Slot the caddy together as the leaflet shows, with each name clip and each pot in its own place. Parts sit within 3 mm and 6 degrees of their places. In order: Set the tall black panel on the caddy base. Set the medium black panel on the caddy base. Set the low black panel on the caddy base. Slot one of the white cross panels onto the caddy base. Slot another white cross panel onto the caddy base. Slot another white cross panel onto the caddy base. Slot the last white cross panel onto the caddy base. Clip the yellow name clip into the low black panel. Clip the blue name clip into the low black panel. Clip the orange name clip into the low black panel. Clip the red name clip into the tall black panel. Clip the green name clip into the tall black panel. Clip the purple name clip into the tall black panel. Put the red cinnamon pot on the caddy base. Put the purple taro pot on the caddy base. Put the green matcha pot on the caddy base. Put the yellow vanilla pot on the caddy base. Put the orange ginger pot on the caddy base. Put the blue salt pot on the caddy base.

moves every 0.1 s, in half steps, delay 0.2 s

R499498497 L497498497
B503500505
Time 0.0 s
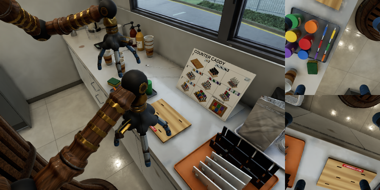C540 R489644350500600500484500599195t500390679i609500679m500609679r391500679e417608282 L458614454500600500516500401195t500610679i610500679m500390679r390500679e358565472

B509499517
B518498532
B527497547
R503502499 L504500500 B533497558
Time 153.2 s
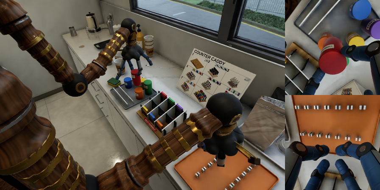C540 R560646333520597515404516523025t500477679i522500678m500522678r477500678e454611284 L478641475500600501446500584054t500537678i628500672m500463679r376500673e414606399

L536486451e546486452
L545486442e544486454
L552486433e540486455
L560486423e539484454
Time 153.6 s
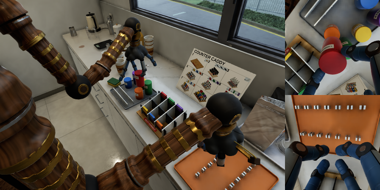C540 R560646333520597515404516523025t500477679i522500678m500522678r477500678e454610284 L484639468501600500446500584054t500537678i628500672m500463679r376500673e420604393

L564488419e536482456
L567490419e531484463
L563492423e528484469
L554494432
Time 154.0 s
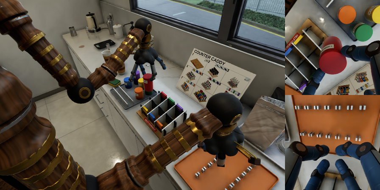C540 R560646333520597515404516523025t500477679i522500678m500522678r477500678e454611284 L498637451500600501446500584054t500537678i628500672m500463678r376500673e427602382

L540496447497500500500
L527496464
L513498482
L503498494
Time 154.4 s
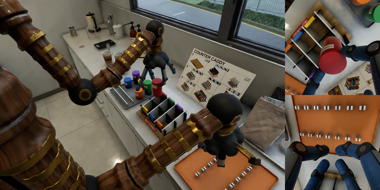C540 R560646333520597515404516523025t500477679i522500678m500522678r477500678e454610284 L510636437500600500446500584054t500537678i628500672m500463678r376500673e432599376

hold
hold
hold
hold
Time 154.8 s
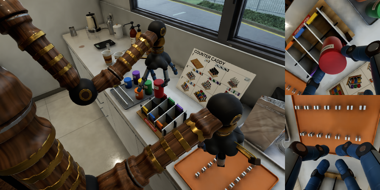C540 R560646333520597515404516523025t500477679i522500678m500522678r477500678e454610284 L512636436500600500446500584054t500537678i628500672m500463678r376500673e433598376

L496498501
L494498503
hold
hold
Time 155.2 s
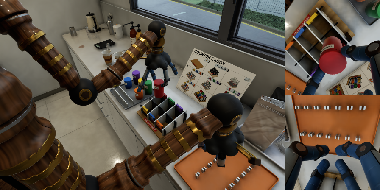C540 R560646333520597515404516523025t500477679i522500678m500522678r477500678e454610284 L511636436500600500446500584054t500537678i628500672m500463678r376500673e433598376

hold
L497506500501500499500
L499516501503498500500
L497532503
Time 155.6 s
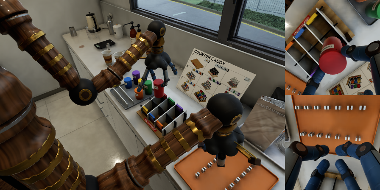C540 R560646333520597515404516523025t500477679i522500678m500522678r477500678e454610284 L511636436500600500446500584054t500537678i628500672m500463678r376500673e432598376

L499546501500500500500e492504500
L497560500e487506501
L497568500e483508505
L496572501e483508508
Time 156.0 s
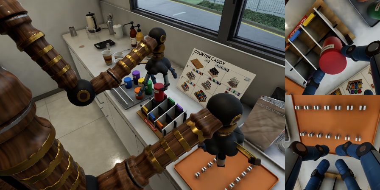C540 R560646333520597515404516523025t500477679i522500678m500522678r477500678e454610284 L512645436500600501446499584054t500537678i628500672m500463678r376500673e430600376

L496568501e487508507
L499554501
L499538501
L497518500
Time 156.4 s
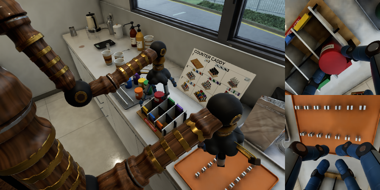C540 R560646333520597515404516523025t500477679i522500678m500522678r477500678e454611284 L512661436499600500446499584054t500537678i628500672m500463679r376500673e426602377

hold
hold
L496498501
Li505500497m501504499
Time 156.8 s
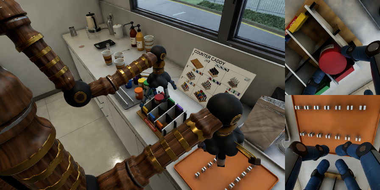C540 R560646333520597515404516523025t500477679i522500678m500522678r477500678e454611284 L512665436500600501446499584054t500537678i628500672m500463678r376500673e425602378

L497500500t500499500i502500499m500502500
Lt500501500i501500500m500499500
L497498500t500502500i499500501
Lt500502500m500497500
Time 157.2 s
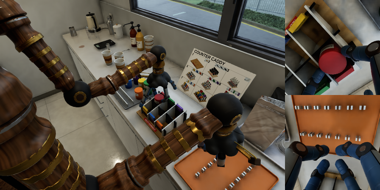C540 R560646333520597515404516523025t500477679i522500678m500522678r477500678e454611285 L512665436500600501446499584055t500538679i629500671m500463679r376500673e425602378

Lt500502500m500497500
Li503500498r497500499
Lt500502500i510500493r488500493
L497496500i514500490m500499500r485500490
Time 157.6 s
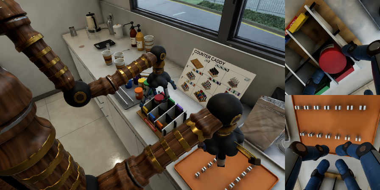C540 R560646333520597515404516523025t500477679i522500678m500522678r477500678e454611285 L512665436500600501446499584060t500540679i628500672m500460679r376500673e425602378

L497484500i512500491r485500489
L494472505i509500492r489500492
L485468528i505500495r493500494
L471472554i504500496
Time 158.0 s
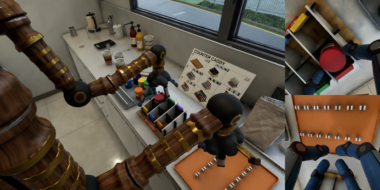C540 R560646333520597515404516523025t500477679i522500678m500522678r477500678e454611285 L512663436500600501446499584063t500542679i640500663m500459679r360500662e425602378

L460482575r498500498e513496520
L455492587i502500498e517494525
L455498590e517494530
L454500591e517494533
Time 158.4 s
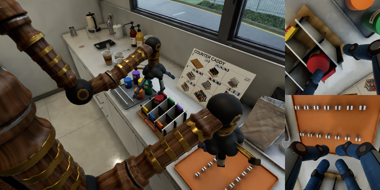C540 R560646333520597516404516523025t500477679i522500678m500522678r477500678e454611284 L505658449500600501446500584063t500542679i645500658m500459679r355500658e426602381

L452500590e520494533
L454500589e521492535
L455500590e522490539
L455502590501502499500e524488543
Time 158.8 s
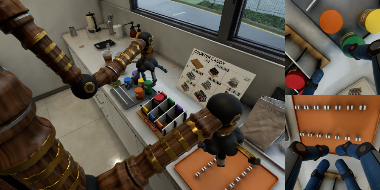C540 R560646333520597515404516523025t500477679i522500678m500522678r477500678e454611284 L495658469500600500446500584063t500542679i645500657m500459679r354500658e430601388

L455504590e524486546
L454506589e523484549
L454506589e523482552
L455504587e522480556
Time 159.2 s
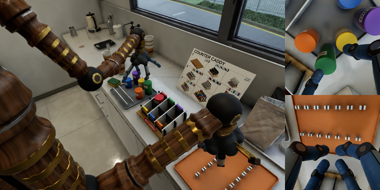C540 R560646333520597515404516523025t500477679i522500678m500522678r477500678e454611284 L486659490500600499447501585063t500542679i646500657m500459679r354500658e434598398

L460504580e519480553
L466504569
L472502550
L480500532
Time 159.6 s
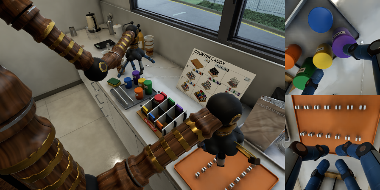C540 R560646333520597515404516523025t500477679i522500678m500522678r477500678e454610284 L476660508501600499447501585063t500542679i646500657m500459679r354500658e439594410

L492498515
hold
L500498497501500501500
hold
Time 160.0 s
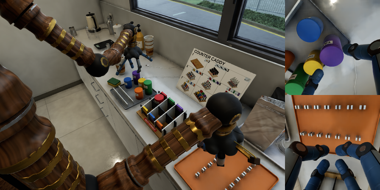C540 R559646333520597515404516523025t500477679i522500678m500522678r477500678e453610284 L473661515501600500447500584063t500542679i646500657m500459679r354500658e440592416

hold
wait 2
L497498497
L499498496
hold
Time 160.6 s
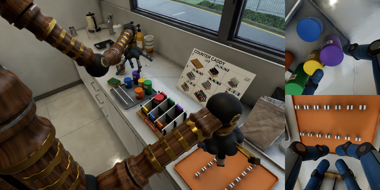C540 R560646333520597515404516523025t500477679i522500678m500522678r477500678e454610284 L473661515500600500447500585063t500542679i646500657m500459679r354500658e440592415

hold
hold
L499500499t500502500m500497500
L499506499
L497520497500498497500
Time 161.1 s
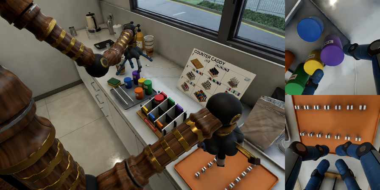C540 R560646333520597515404516523025t500477679i522500678m500522678r477500678e454610284 L473661514500600500447500584063t500542679i646500657m500459679r354500658e440592415

L497530497
L499530499
L499522499
L497510500
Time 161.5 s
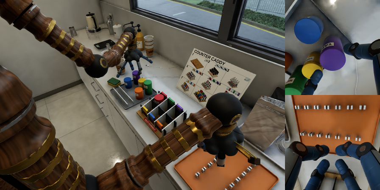C540 R559646333520597515404516523025t500477679i522500678m500522678r477500678e454610284 L473666514501600500446500584068t500544679i646500657m500456679r354500658e439593415

hold
hold
Lt500497500m500503500
Lt500495500m500505500
Lt500495500
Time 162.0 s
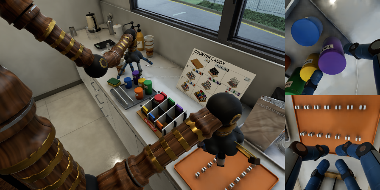C540 R560646333520597515404516523025t500477679i522500678m500522678r477500678e454610284 L473668514501600500446500584068t500543679i646500657m500456679r354500658e438593416

L499500499t500495500m500505500
Lt500495500m500505500
Lt500495500m500505500
Lt500498499i500500501m500503499
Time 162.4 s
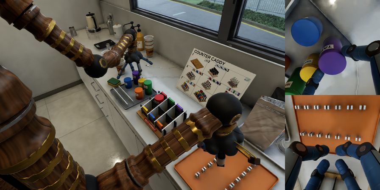C540 R560646333520597515404516523025t500477679i522500678m500522678r477500678e454610284 L473668514501600500446500584056t500537679i646500657m500461679r354500658e438593415

Lt500496498i497500503m500507497r505500505
L499496499i493500506r508500506
L499478499t500494498i492500506m500508497r508500506
L499454499i492500506r508500506e516492499
L499430499i492500506r508500506e521488499
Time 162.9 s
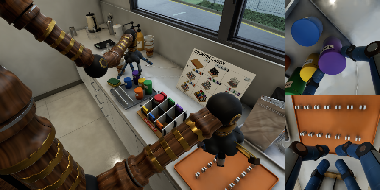C540 R560646333520597515404516523025t500477679i522500678m500522678r477500678e454610284 L473668514501600500446500584054t500536679i641500661m500463679r360500663e438593415

L500414494i492500505r508500505e523486501
L509408478i492500505r508500505e520488492
L520412460i492500505r507500504e519492482
L531430439e514500468
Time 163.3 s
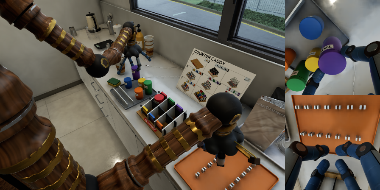C540 R560646333520597515404516523025t500477679i522500678m500522678r477500678e454610284 L473655514501600501446500584054t500536679i633500667m500463679r368500668e441592414

L539448421i495500503r504500502e507504458
L543462411e503506453
L545472407e502506452
L545480407e499506452
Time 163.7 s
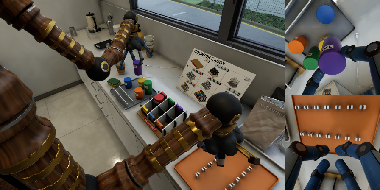C540 R559646333520597515404516523025t500477679i522500678m500522678r477500678e453611284 L480639502501600501446500584054t500536679i625500672m500463679r375500672e442593406

L546484406e496504455
L546488406e498502456
L546492406e498502456
L546494406e498502459
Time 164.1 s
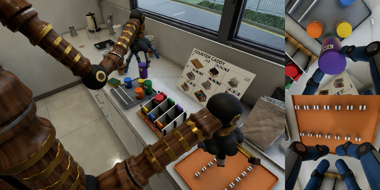C540 R560646333520597515404516523025t500477679i522500678m500522678r477500678e454610284 L492634479501600501446499584054t500536679i624500673m500463679r376500673e440596392

L546496406e499500460
L546496406e500496462
L546498406e500494462
L546500406e503494462
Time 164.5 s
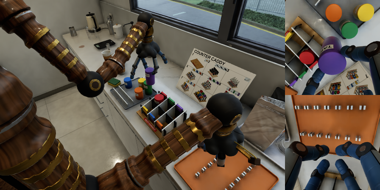C540 R560646333520597515404516523025t500477679i522500678m500522678r477500678e454611284 L502633461501600501446500584054t500536679i624500673m500463679r376500673e438597384

L545500407e506494465
L545502407e509490465
L545502407
L545504407499502501500
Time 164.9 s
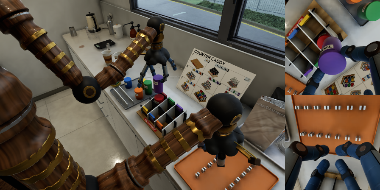C540 R560646333520597515404516523025t500477679i522500678m500522678r477500678e454611284 L513633440501600501446500584054t500536679i624500673m500463679r376500673e437596375

L543504411
L540504417e514484465
L534504428e513484467
L525504444499500499500e511488476
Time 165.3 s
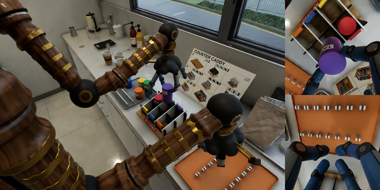C540 R560646333520597515404516523025t500477679i522500678m500522678r477500678e454610284 L523635420500600501446499584054t500536679i624500673m500463679r376500673e438594368

L514502465
L505498485
hold
hold
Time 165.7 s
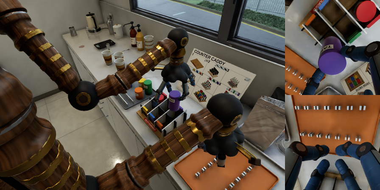C540 R560646333520597516404516523025t500477679i522500678m500522678r477500678e454611284 L530636406500600501446499584054t500536679i624500673m500463679r376500673e439592362

hold
L497498500
hold
L497502500
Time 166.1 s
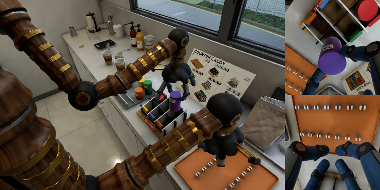C540 R560646333520597515404516523025t500477679i522500678m500522678r477500678e454611285 L530636406500600500446500584054t500536679i624500673m500463679r376500673e439592362

L497510503
L496524504
L497540503
L499552501
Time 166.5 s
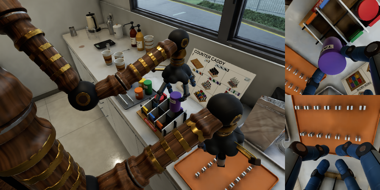C540 R560646333520597516404516523025t500477679i522500678m500522678r477500678e454611284 L531637406500600500446500584054t500536679i624500673m500463679r376500673e439592362

L497562500e491504505
L496570501e491506505
L496570501
L496560501
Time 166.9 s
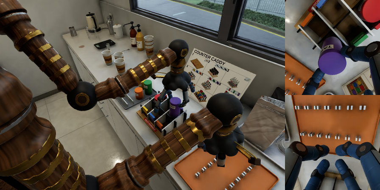C540 R560646333520597515404516523025t500477679i522500678m500522678r477500678e454610284 L531649407500600500446500584054t500536679i624500673m500463679r376500673e437594364

L499546501
L499528501
L497510500
hold
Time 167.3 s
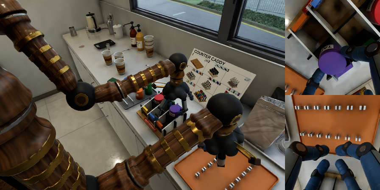C540 R560646333520597515404516523025t500477679i522500678m500522678r477500678e454611284 L531663407500600500446500584054t500536679i624500673m500463679r376500673e435596366

hold
hold
hold
hold
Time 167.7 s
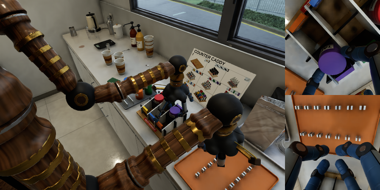C540 R560646333520597516404516523025t500477679i522500678m500522678r477500678e454611284 L531665407500600500446500584054t500536679i624500673m500463679r376500673e434596366

L497496503
hold
hold
L496498501
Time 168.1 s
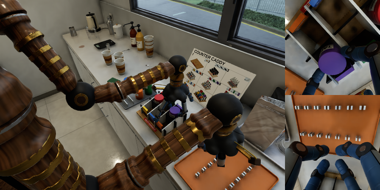C540 R560646333520597515404516523025t500477679i522500678m500522678r477500678e454611284 L531665407500600500446500584054t500536679i624500673m500463679r376500673e434596366

hold
Lt500496498m500506498
Lt500499499m500502499
Lt500501500m500499500
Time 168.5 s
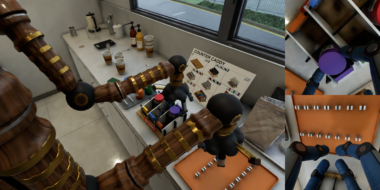C540 R560646333520597515404516523025t500477679i522500678m500522678r477500678e454611284 L531665407500600500446500584054t500536679i624500673m500463679r376500673e434596366

Lt500501500
Lt500502500m500498500
Lt500502500m500497500
Lt500503500m500496500
Lt500503500i508500495m500498500r492500495
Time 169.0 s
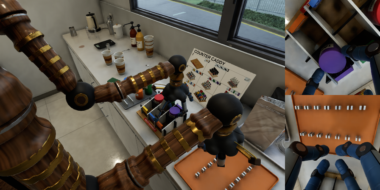C540 R560646333520597515404516523025t500477679i522500678m500522678r477500678e454611284 L531664407500600500446500584057t500538679i624500673m500461679r376500673e434596366

Li514500491r485500491
Li515500490r483500489
L497496500i512500492r487500490
L497482500i509500493r492500493
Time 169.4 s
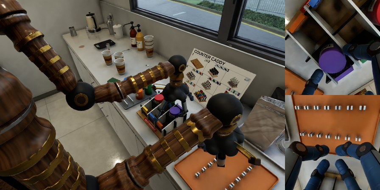C540 R560646333520597515404516523025t500477679i522500678m500522678r477500678e454611284 L531664407500600500446500584064t500541679i630500669m500458679r369500669e434596366

L495468507i506500495r495500496
L482464533500506500500i504500497e505498506
L468470562499514501500r498500499e501504518
L457478583500520500500e496510534
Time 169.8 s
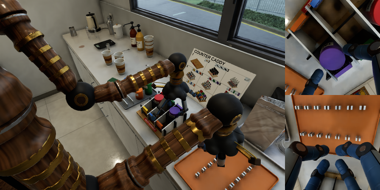C540 R560646333520597516404516523025t500477679i522500678m500522678r477500678e454611284 L531661408500600500446500584064t500542679i643500660m500458679r356500659e434596366

L452486596500522500500e493512539
L450492600500522500500e495510542
L451494597500522500500e498508542
L452496596500522500500e500506541
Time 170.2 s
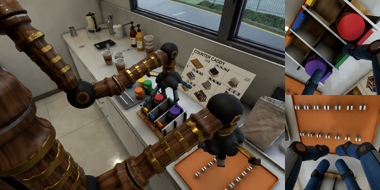C540 R560646333520597516404516523025t500477679i522500678m500522678r477500678e454611284 L522656425500600500458500591064t500542679i646500658m500458679r354500657e432598372

L452498596500522500500e502504541
L451500597500524500500e502502541
L451502597503524500500e505500541
L451506597503522500500e505498541
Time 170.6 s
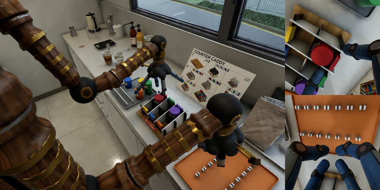C540 R560646333520597516404516523025t500477679i522500678m500522678r477500678e454611284 L512655446500600499475501597064t500542679i646500658m500458679r354500657e431600382

L452510596501520499500e508496541
L454512589501520499500e510494540
L460514578503518500500
L472516555503512500500
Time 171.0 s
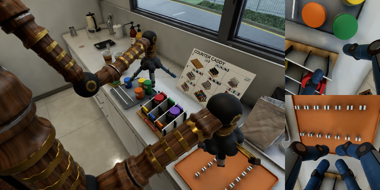C540 R560646333520597516404516523025t500477679i522500678m500522678r477500678e454611284 L501657468500600499493501600064t500542679i646500658m500458679r354500657e432600391

L483516532501506499500
L492510512501504499500
hold
hold
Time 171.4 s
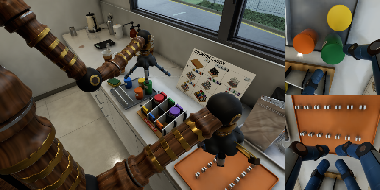C540 R560646333520597515404516523025t500477679i522500678m500522678r477500678e454610284 L495661480500600499503501600064t500542679i646500658m500458679r354500657e433599397

hold
hold
hold
hold
